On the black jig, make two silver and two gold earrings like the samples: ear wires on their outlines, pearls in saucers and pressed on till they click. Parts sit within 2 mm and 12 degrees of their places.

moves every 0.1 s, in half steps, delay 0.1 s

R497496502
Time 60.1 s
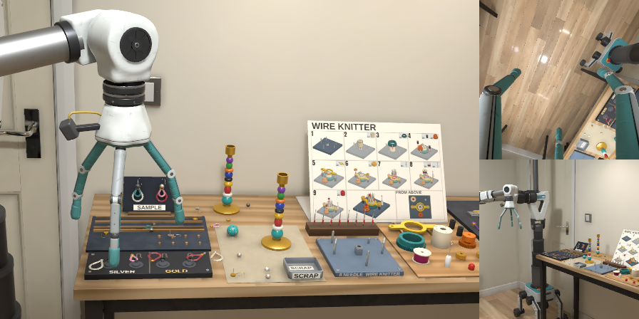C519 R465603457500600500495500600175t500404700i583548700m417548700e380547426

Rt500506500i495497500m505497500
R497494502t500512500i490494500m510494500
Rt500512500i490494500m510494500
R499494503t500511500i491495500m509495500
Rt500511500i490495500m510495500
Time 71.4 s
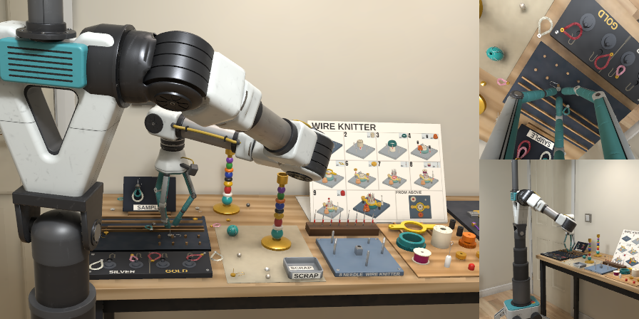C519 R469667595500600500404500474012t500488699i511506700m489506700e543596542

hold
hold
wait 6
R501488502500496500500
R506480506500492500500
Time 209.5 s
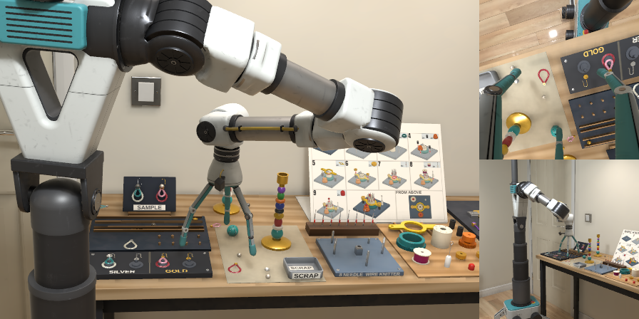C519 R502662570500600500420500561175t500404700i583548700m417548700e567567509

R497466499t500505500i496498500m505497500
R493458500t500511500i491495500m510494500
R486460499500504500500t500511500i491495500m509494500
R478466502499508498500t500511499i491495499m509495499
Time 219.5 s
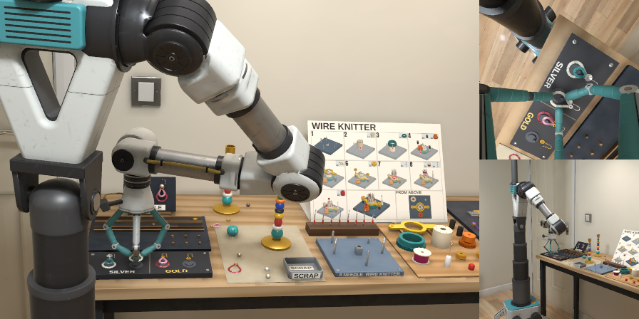C519 R454677554500600496484504599025t500481667i517510667m484509667e538600523

R499522498
hold
R496508498
hold
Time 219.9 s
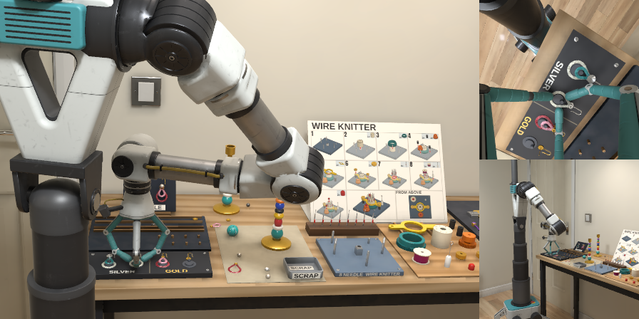C519 R454680554500600496484504599025t500481667i517510667m484509667e537601523

hold
hold
Ri499498499m501498499
Rt500501500i499499500m500499500
R499498498t500499500i501500500m499500500
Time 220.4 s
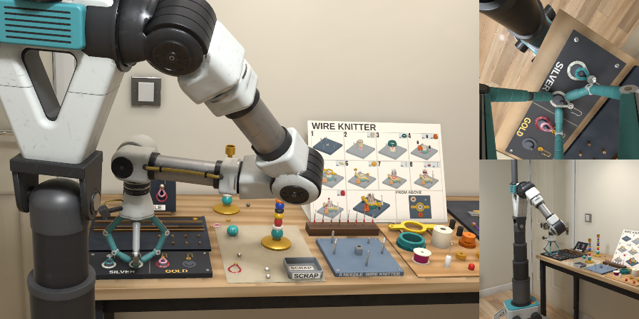C519 R454680554500600496484504599025t500481667i517509667m483509667e537601523

Rt500498500i501501500m499501500
Rt500497500i502502500m498502500
Rt500497500i503502500m497502500
Rt500497500
hold
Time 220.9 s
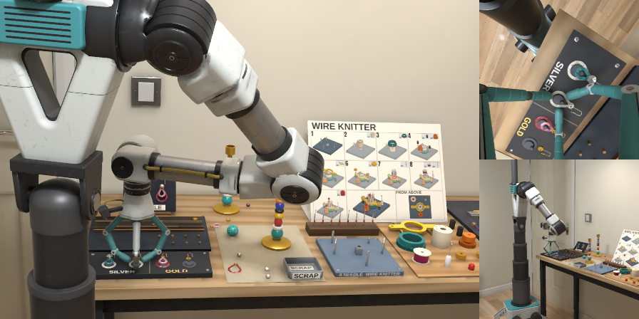C519 R454680554500600496484504599031t500478667i519511667m481510667e537601522

R497496499m499501500
R497484499
R502470499
R524460502500504500500
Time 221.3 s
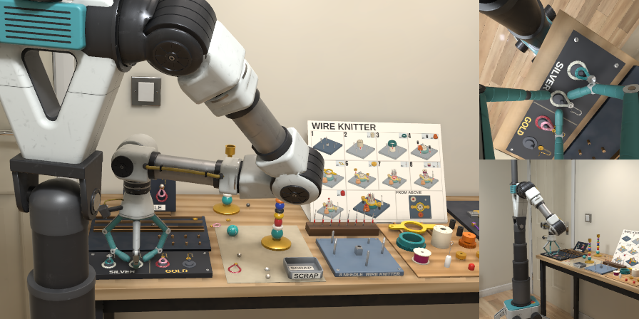C519 R454679554500600496484504599034t500476667i520512667m479512667e537601523

R554458505500508500500
R597466510500512500500
R627478513500516500500
R648488514500520500500e604408436
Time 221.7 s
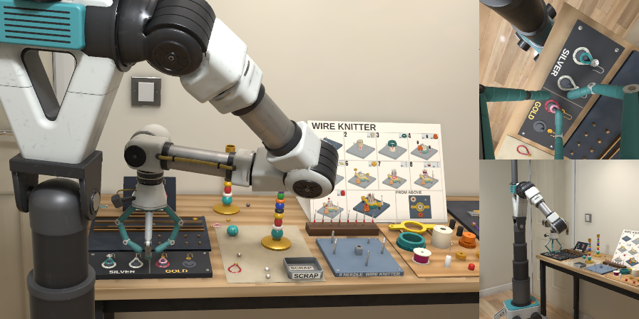C519 R463674555500600496489504599034t500476667i520512667m479512667e543596520

R658494515500522500500e599400432
R661496516502522499500e589398431
R659500517502522499500e578398432
R654504515501520497500
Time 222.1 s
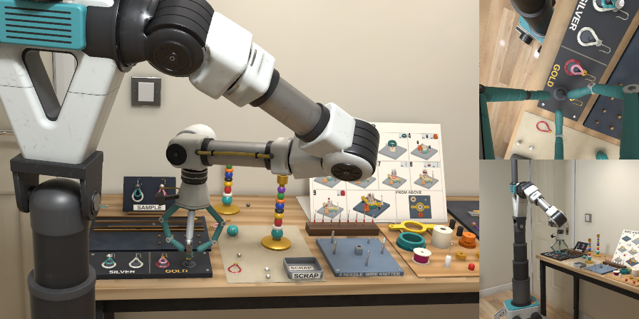C519 R488673558500600496500504600034t500476667i520512667m479512667e559582510

R641512514499518498500
R605522512500514500500
R567534507500510500500
R532528502
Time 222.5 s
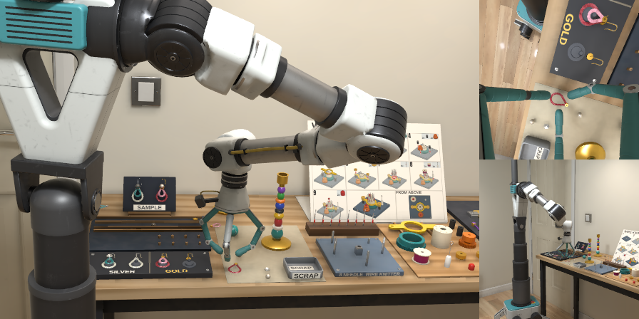C519 R509676560499600496509504599034t500476667i520512667m479512667e567570502

hold
hold
R499500498
hold
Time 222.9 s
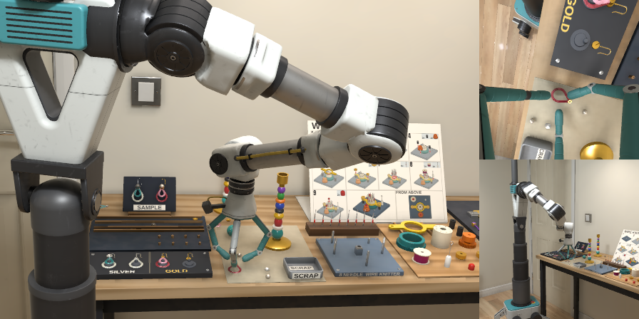C519 R512679560499600496511504599034t500476667i520512667m479512667e568569501

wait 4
R496508498
R496520498
R498528497
R499528498
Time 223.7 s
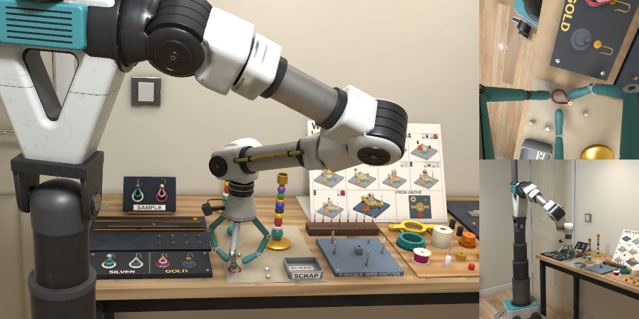C519 R511681560499600496511504599034t500476667i520512667m479512667e567570501

R499520498
hold
hold
Rt500502500i498499500m502499500
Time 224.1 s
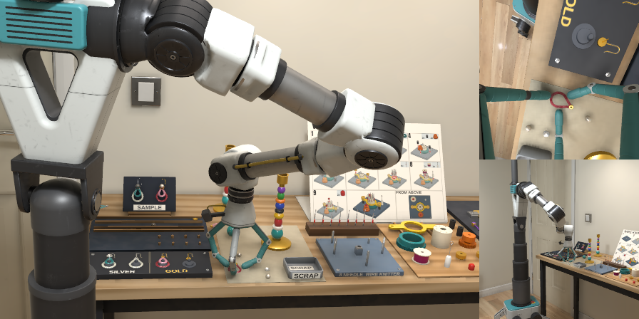C519 R511684560499600496511504599034t500476667i520512667m479512667e566572501

Rt500505500i496498500m504498500
R496500498m504498501
Rt500504501i496498501m504498501
Rt500504501i500500501m500500501
Rt500500501
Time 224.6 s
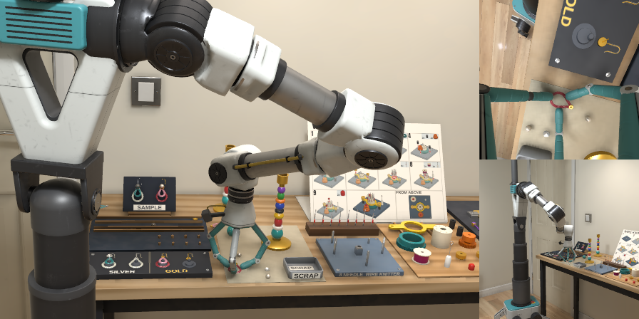C519 R511684560500600496511504599026t500482667i517510667m483510667e566572501

R499502498t500502498i497498498m503498498
Rt500503498i494497497m506496497
hold
Ri495498498m505497498
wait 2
R499488498
R495476499
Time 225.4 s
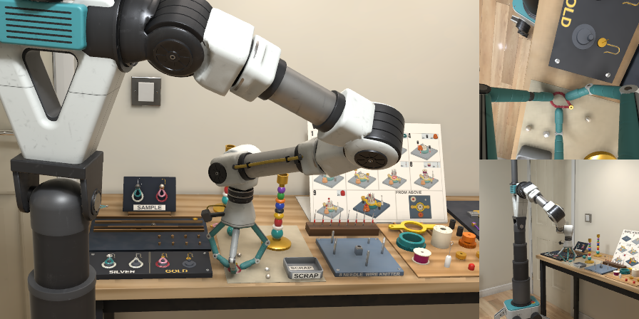C519 R511684560499600496511504599025t500482667i517510667m483510667e566572501

R477464497502494499500t500503499m505498499
R454456497502488499500t500502499i497498499m504499499
R420456494500478500500
R394462491500472500500
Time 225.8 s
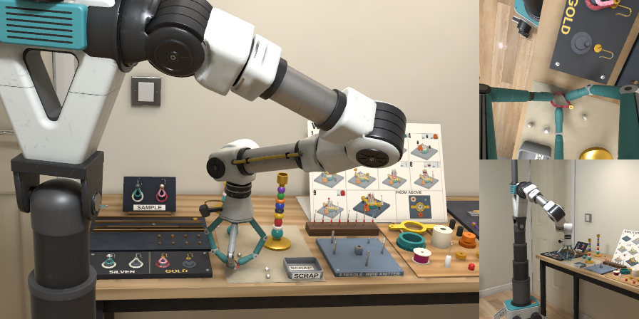C519 R509680560500600497509504600025t500482667i517510667m483510668e567571501

R382468489500468500500
R384474490500470500500
R407486493500476500500e468540540
R434498495500482500500
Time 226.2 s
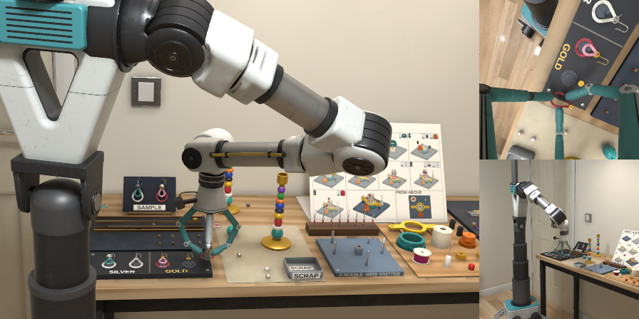C519 R493675559500600496493504600025t500482667i517510667m483510668e562579507

R462504495
hold
hold
hold
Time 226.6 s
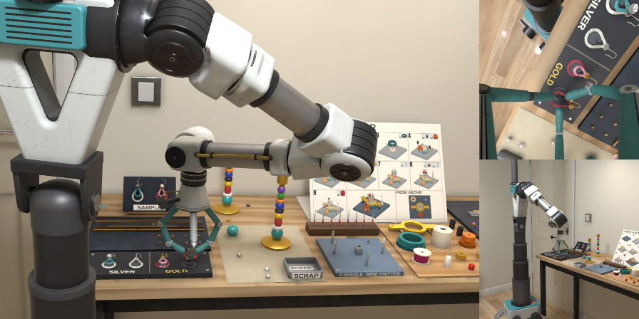C519 R485675558501600496485504599025t500482667i517510667m483510668e558583512

hold
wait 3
R499506498
R499512498
R497518499
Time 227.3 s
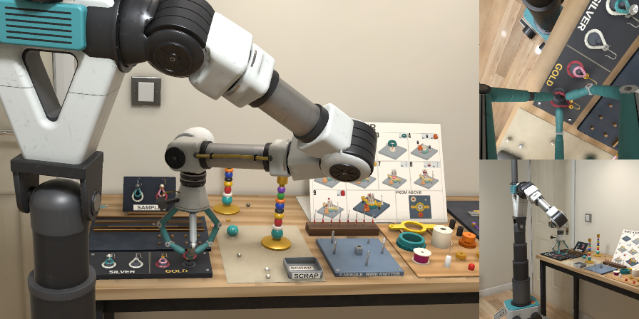C519 R484675558500600496485504599025t500482667i517510667m483510668e558583512

R497520499
R497522499
R499520498
R499514498
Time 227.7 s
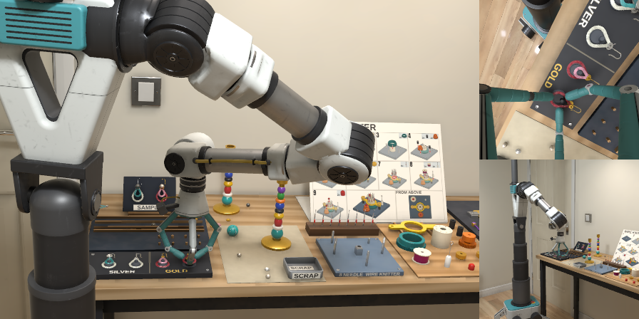C519 R484679558500600496485504599025t500482667i517510667m483510668e557584511

Ri496499499m503497498
hold
hold
hold
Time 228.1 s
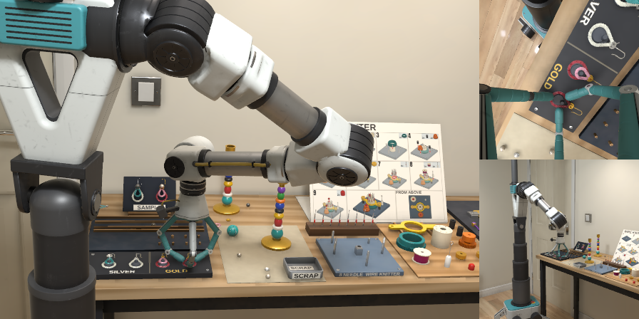C519 R484680558500600496485504599025t500482667i516510667m483510667e557585511

hold
Rt500501499i499499499m502499499
Rt500500501i499500500m501500500
Rt500499500i501501500m499501500
Rt500498500i502501500m498501500
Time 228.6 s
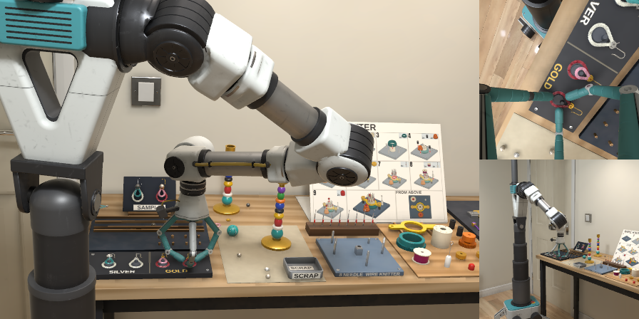C519 R484680558500600496485504599025t500482667i516510667m483510667e557585511

Rt500497500i503501500m497501500
Rt500496500i503501500m497501500
hold
hold
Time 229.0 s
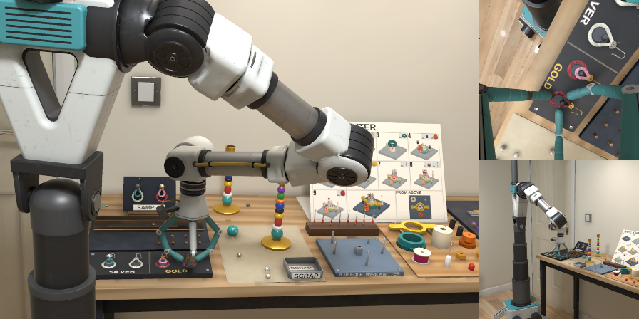C519 R484680558500600496485504599032t500478667i519512668m480511668e557585511

R497492499
R497478499
R491464505500494500500t500501500
R481456516500482500500t500503499i497498499m504498499
R465460535500464500500t500502500i498499500m502499500
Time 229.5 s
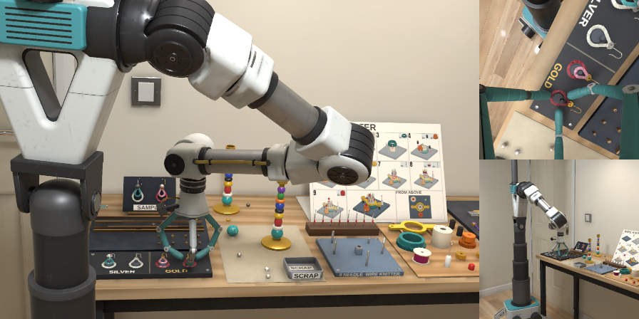C519 R484678559500600496485504599034t500477667i520512668m480511668e557584512

R448470554503444501500t500501500i499499500m501499500
R434478569503430501500t500504498i496497498m504498498
R428484578503420501500t500501500i499499500m501500500e452506591
R424486580501418502500t500502499i497498499m504498499
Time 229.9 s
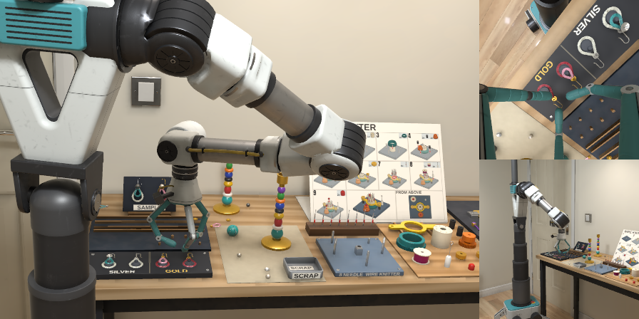C519 R478673566501600497461503592028t500480667i517510667m482510667e553585520

R424486580501416502500t500500501i501500501m500500501
R424486580501416502500t500501500i498499500m502499500
R423486581503416501500t500500501i501501501m499501501
R424488583503416501500
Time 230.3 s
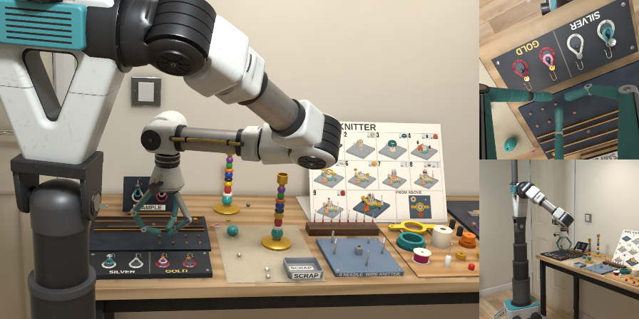C519 R466671579501600498424502565023t500481667i516509667m485509667e544586535

R424490583503416501500
R424490583503416501500
R423490581503416501500
R423490581503416501500e429470575
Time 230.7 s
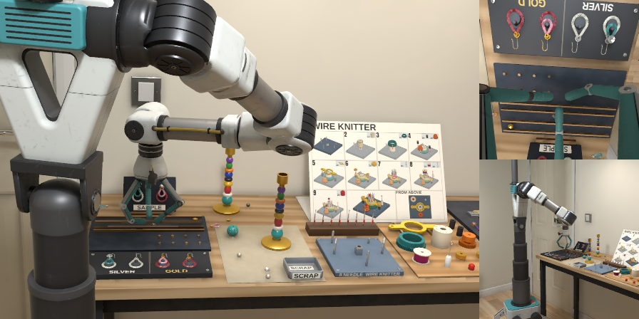C519 R455670592501600499403501525025t500481667i516510667m484509667e533584549

R425492582504416500500e426466572
R425494582504416500500
R425494582503416498500
R423494581503416498500
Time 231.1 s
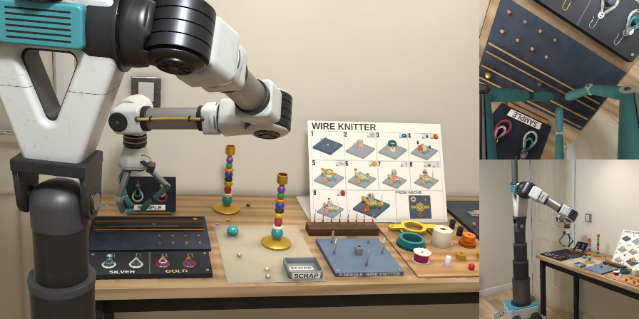C519 R443669605501600501402501480025t500481667i516510667m484509667e521579561

R423496581503414498500
R424496583503414498500
R425496582503414498500
R425496582503416498500
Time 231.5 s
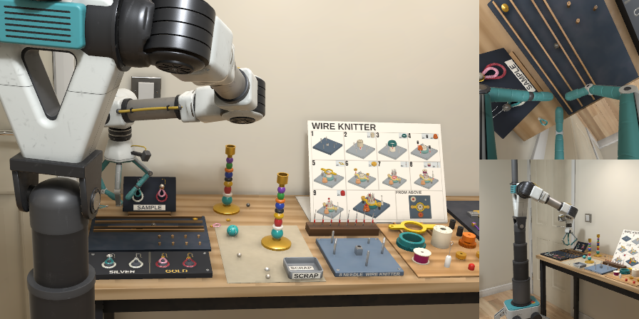C519 R431669618501600502421502438025t500481667i516510667m484509667e506575570

R424498580503416498500
R429512575503422498500
R436532568503430498500
R451550550503446498500
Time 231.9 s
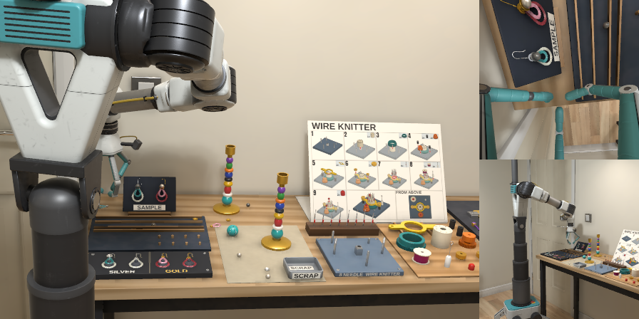C519 R420669631501600504456504410025t500481667i516510667m484509667e490571575

R469558530502466499500
R485548514502482499500
R494530506
hold
